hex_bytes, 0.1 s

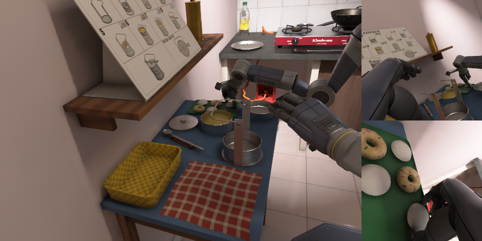R 182 569 1107, 16 98 8, -39 -1 92, 31, tips 15 14 125, 15 76 125, 6 44 72, -10 40 64, -21 39 57. L 231 318 491, -5 64 77, 40 72 -57, 96, tips 15 12 123, 21 -106 124, 4 -106 125, -13 -107 122, -28 -104 102. Base. Camera 590, -5 50 87, 99 10 0

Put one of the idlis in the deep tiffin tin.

800800800800800800D5F80680D7FF8008008008008007EF8008008007FB80E7EB800800800800800800000800800800800800800800800800800800800800800800800800800
